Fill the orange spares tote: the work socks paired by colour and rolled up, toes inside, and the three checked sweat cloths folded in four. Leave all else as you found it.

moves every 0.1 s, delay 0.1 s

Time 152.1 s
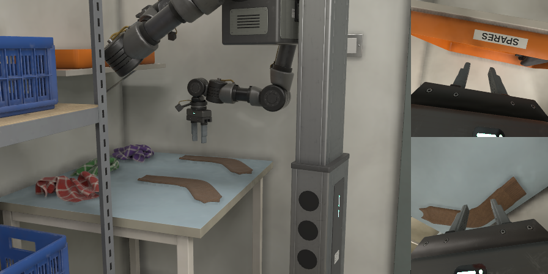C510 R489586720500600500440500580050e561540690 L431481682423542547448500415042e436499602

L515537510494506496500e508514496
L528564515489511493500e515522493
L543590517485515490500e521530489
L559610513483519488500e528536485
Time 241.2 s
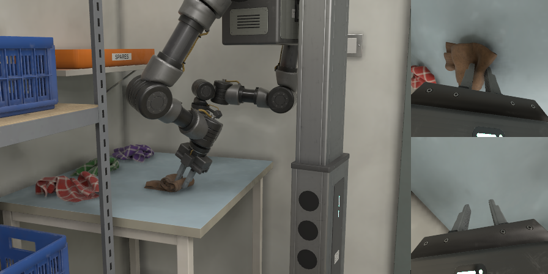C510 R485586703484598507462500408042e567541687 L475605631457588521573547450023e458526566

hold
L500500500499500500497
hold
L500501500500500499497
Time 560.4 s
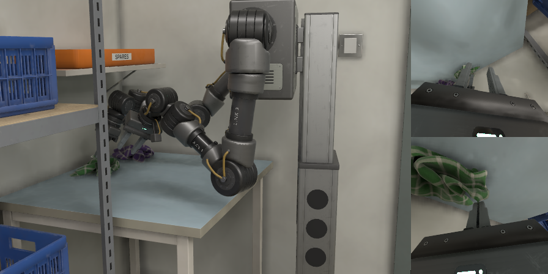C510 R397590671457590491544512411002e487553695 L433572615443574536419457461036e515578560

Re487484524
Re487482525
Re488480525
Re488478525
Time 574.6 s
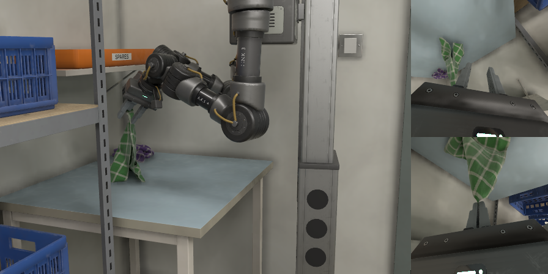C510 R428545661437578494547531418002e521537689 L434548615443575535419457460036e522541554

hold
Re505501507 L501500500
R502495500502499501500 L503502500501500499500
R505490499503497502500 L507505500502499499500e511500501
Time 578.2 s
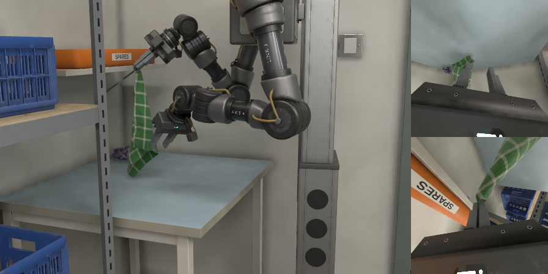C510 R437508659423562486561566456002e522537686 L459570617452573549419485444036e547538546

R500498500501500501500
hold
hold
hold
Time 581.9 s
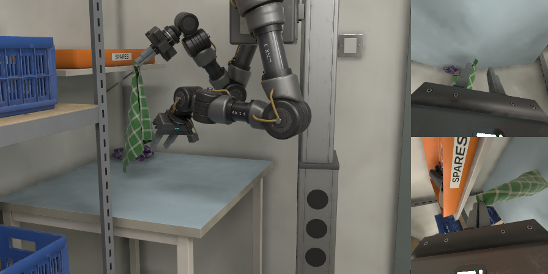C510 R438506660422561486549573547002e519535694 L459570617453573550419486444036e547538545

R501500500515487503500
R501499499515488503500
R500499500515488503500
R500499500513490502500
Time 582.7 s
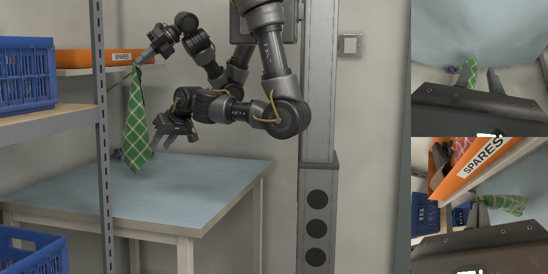C510 R438506660423562486529555579002e517534697 L459570618453573550419486444036e547538545

hold
hold
hold
hold
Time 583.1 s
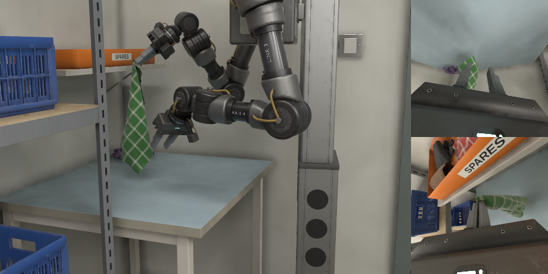C510 R438506660422561485527554580002e518535697 L459570617453573550419486444036e547538545

hold
hold
hold
hold
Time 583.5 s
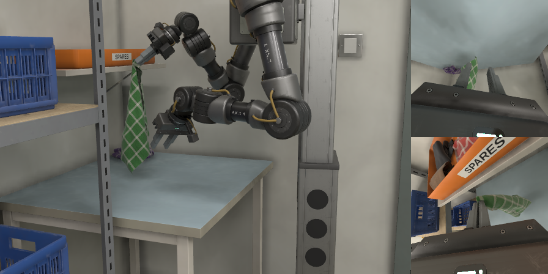C510 R438506660422561485528554580002e518535697 L459570618453573550419486444036e547538545

hold
hold
hold
hold
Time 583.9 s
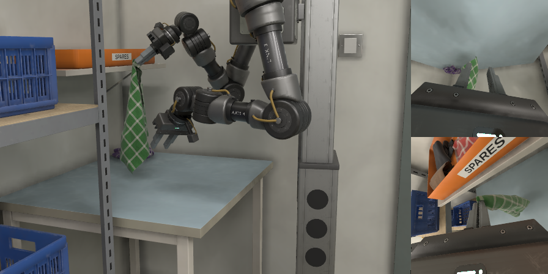C510 R438506660422561485528554580002e518535697 L459570618453573550419486444036e547538545

hold
hold
hold
hold
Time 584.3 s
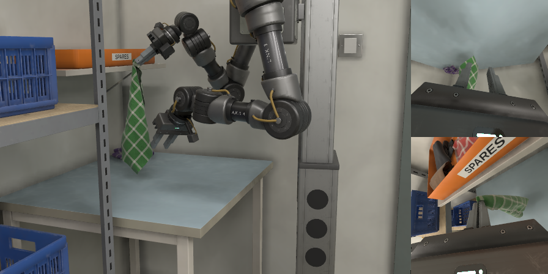C510 R438506660422561485528554580002e518535697 L459570618453573550419486444036e547538545

hold
hold
hold
hold
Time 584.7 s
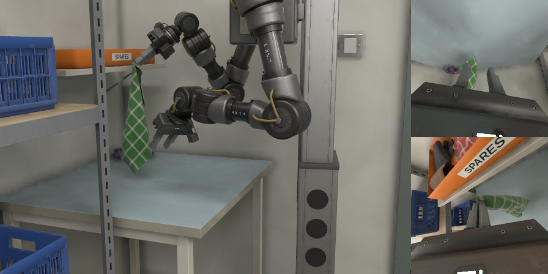C510 R438506660422561485528554580002e518535696 L459570618453573550419486444036e547538545

hold
hold
hold
hold
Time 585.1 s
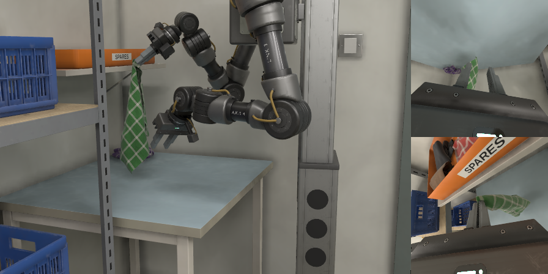C510 R438506660422561485528554580002e518535696 L459570618453573550419486444036e547538545

hold
hold
hold
hold
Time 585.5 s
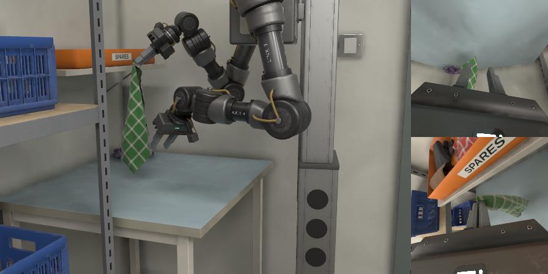C510 R438506660422561485528554580002e518535696 L459570618453573550419486444036e547538545

hold
hold
hold
R500500500499502499500 L503500504502499500500
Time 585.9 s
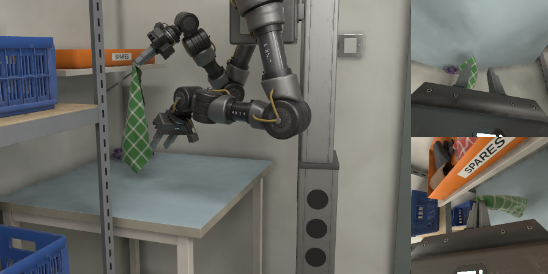C510 R438506660422561485528554580002e518535696 L459570618453573550419486444036e547538545

R500500500497503499500 L506500508504498499500
R501500500494505499500 L509500515507496498500
R501500500491506499500 L511500519508495498500
R501500501490508498500 L512500521509495498500
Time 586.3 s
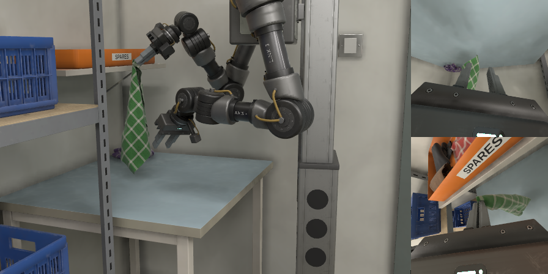C510 R438506660423562486532558575002e518535696 L461570621452571553421491440036e552537549

R500499501491508498500 L513500522509495498500
R500500500491508498500 L513500522510495497500
R500500499491507498500 L512500521509495497500
R500500500492506499500 L510500517508496498500
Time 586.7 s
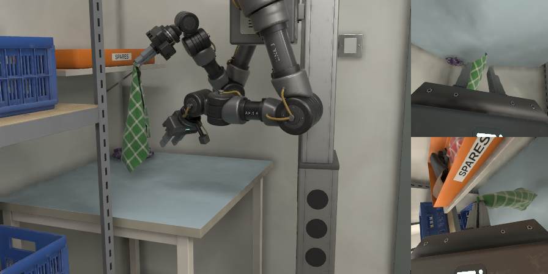C510 R438506660423562486541566563002e518535695 L466570630451565558425501434036e558535555

R500499500494505499500 L507499513506497499500
L505500508504498499500
R500500500498501500500 L503500505
R500500500499501500500
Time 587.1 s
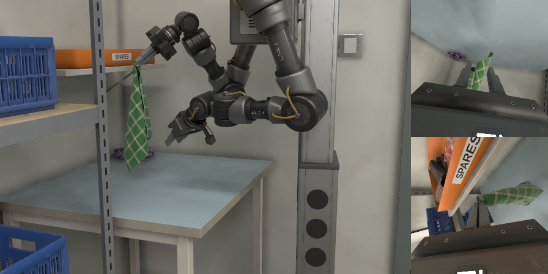C510 R438506660423562486545570556002e518535694 L469570635450562560427508432036e561534558

R500500500 L500500500501500500500
L500500500
hold
hold
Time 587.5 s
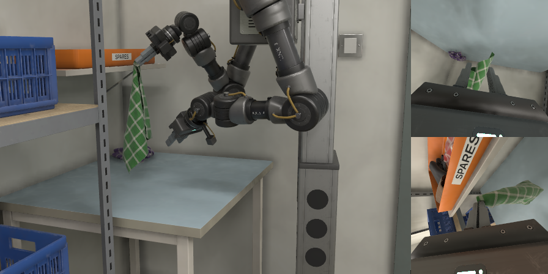C510 R438506660423562486546570555002e518535694 L469570635450561561428509432036e561534558

hold
hold
hold
hold
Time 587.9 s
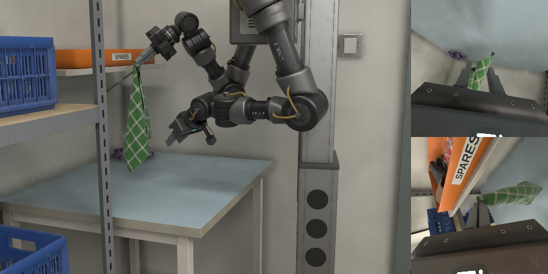C510 R438506660423562486546570555002e518535694 L469570635450561561427509432036e561534558

hold
hold
L497499503500502501500
L494499507500505503500
L490499513500509505500
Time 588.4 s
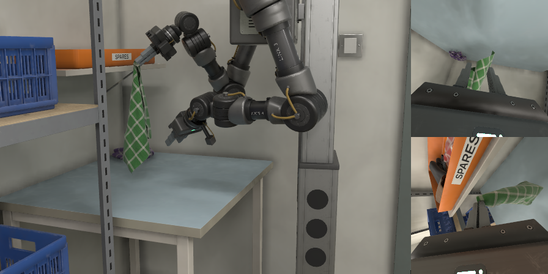C510 R438506660422562486546570555002e518535694 L469570636450561562426508433036e560534558

L488499517500512506500
L486498519500514506500
L486497519501514506500
L486497519501514506500
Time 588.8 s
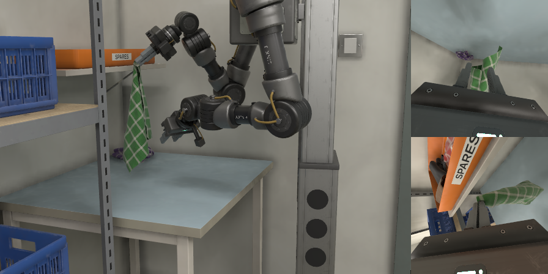C510 R438506660423562486546570555002e518535694 L463569643457556570415501447036e545539555

L487498519501514506500
L486498519501515506500
L487498519502515505500
L486498518502515504500
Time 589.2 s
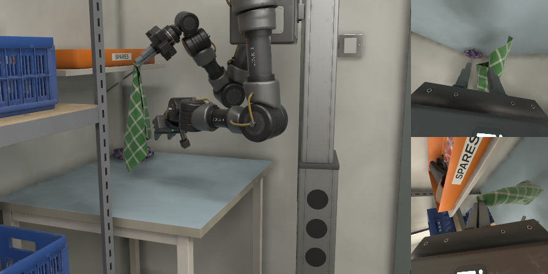C510 R438506660422562486546570555002e518535694 L458569651467552579407494465036e529541554

L487499518501515503500
L485499516501512502500
L483499514501508502500
L481499511
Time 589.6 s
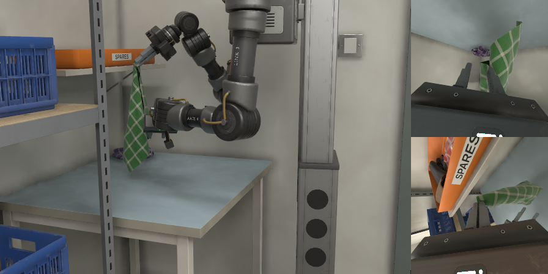C510 R438506660423562486546570555002e518535694 L453568656478550584403492479036e516541555

L481499509500502501500
L483500507
L487500505
L491500504
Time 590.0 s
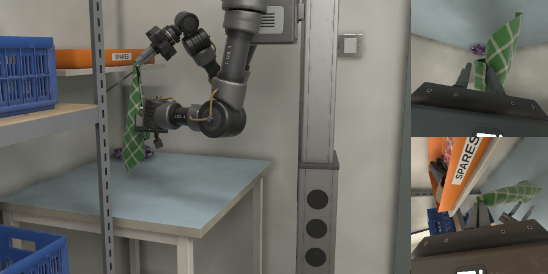C510 R438506660423562486546570555002e518535694 L445568660480550584402491482036e506540559

L495499502
hold
hold
hold
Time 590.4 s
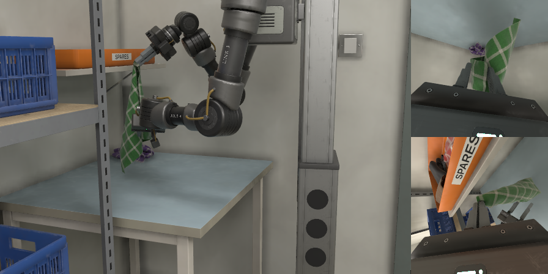C510 R438506660423562486546570555002e518535694 L444568661480550584402491482036e504539560

hold
hold
L500500500
hold
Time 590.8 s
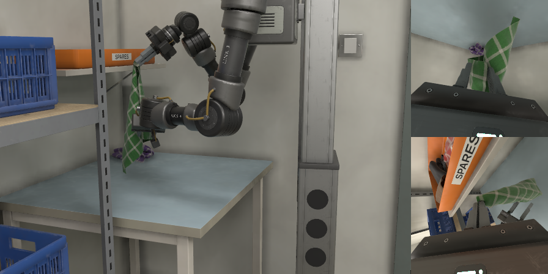C510 R438506660423562486546570555002e518535694 L444568661480550584402491482036e504539559

hold
hold
hold
hold
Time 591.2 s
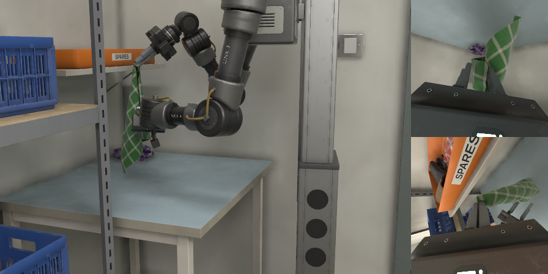C510 R438506660423562486546570555002e518535694 L444568661480550584402491482036e504539559

hold
hold
hold
hold
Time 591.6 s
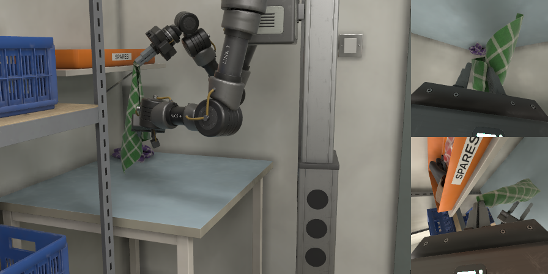C510 R438506660423562486546570555002e518535694 L444568661480550584402491482036e504539559

hold
hold
hold
hold
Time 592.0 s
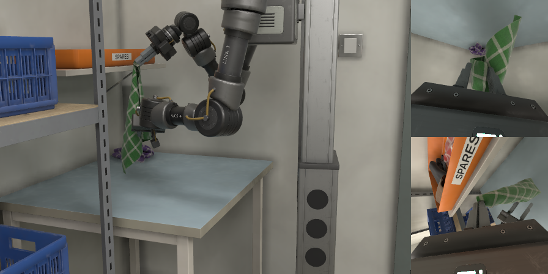C510 R438506660423562486546570555002e518535694 L444568661480550584402491482036e504539559

hold
hold
hold
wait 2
L500500503
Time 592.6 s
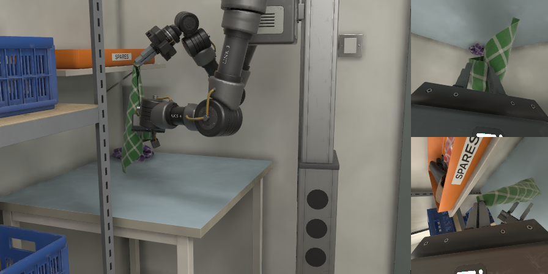C510 R438506660423562486546570555002e518535694 L444568661480550584402491482036e504539559

L499500506
L498501510
R500500500 L498501512e499499513
L498501511
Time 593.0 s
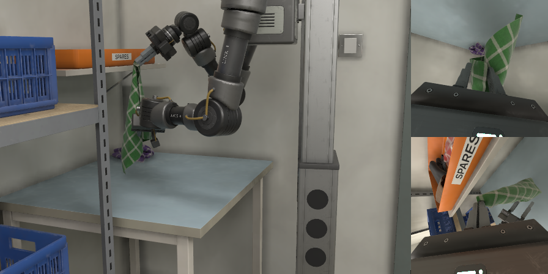C510 R438506660423562486546570555002e518535694 L443568663480550584402491482036e504539562

L499500509
L499500505
L499500503
hold
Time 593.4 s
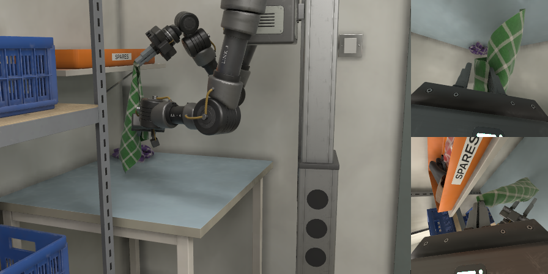C510 R438506660423562486546570555002e518535694 L443569666480550584402491482036e503539565

hold
hold
hold
hold
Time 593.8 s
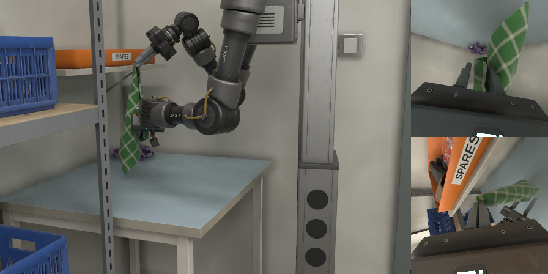C510 R438506660423562486546570555002e518535694 L443569667480550584402491482036e503539565

hold
hold
hold
hold
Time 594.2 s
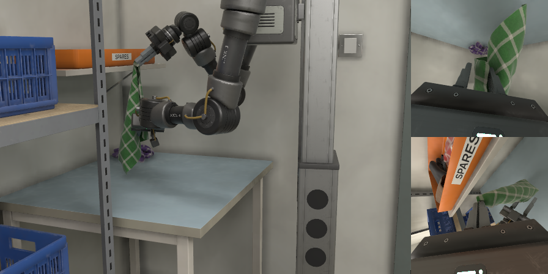C510 R438506660423562486546570555002e518535694 L443569666480550584402491482036e503539565

hold
hold
hold
hold
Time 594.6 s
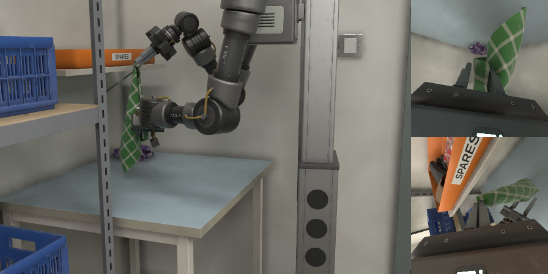C510 R438506660423562486546570555002e518535694 L443569667480550584402491482036e503539565

hold
hold
hold
hold
hold
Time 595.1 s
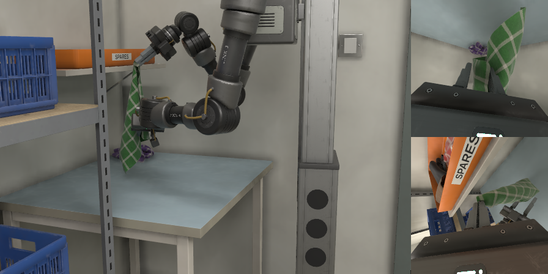C510 R438506660423562486546570555002e518535694 L443569667480550584402491482036e503539565

hold
hold
hold
hold
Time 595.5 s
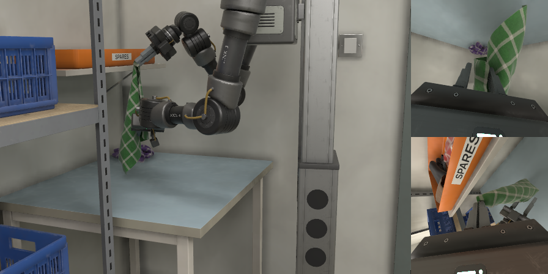C510 R438506660423562486546570555002e518535694 L443569666480550584402491482036e503539565

hold
hold
L500500500500500500493
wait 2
L501500499500500500493
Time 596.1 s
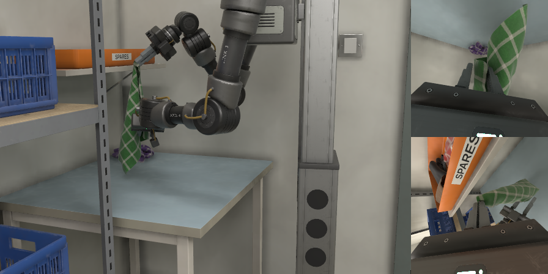C510 R438506660423562486546570555002e518535694 L443569666480550584402491482029e503539565

hold
L500500500500500500493
hold
L500500500500500500493
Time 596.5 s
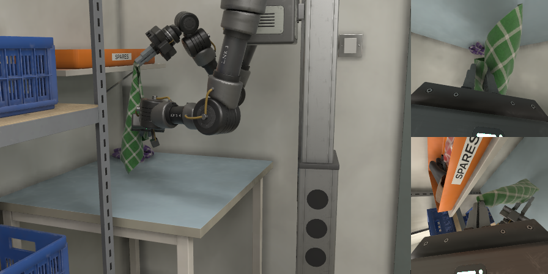C510 R438506660423562486546570555002e518535694 L443569666480550584402491482017e503539565

hold
L500500500500500500497
L500500500
L500500500500500500497
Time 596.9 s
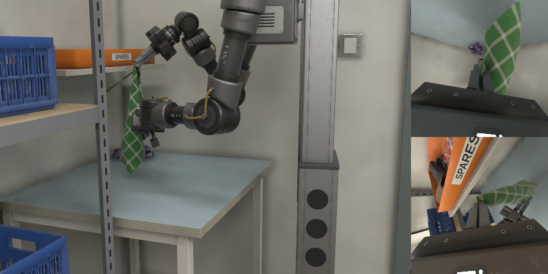C510 R438506660423562486546570555002e518535694 L443569666480550584402491482005e503539565

hold
hold
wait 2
L500500499500500500504
hold
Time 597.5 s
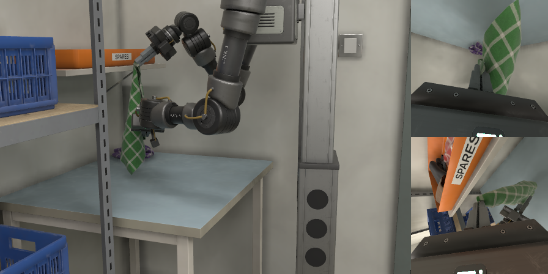C510 R438506660423562486546570555002e518535694 L443569666480550584402491482002e503539565

hold
hold
L500501499
hold
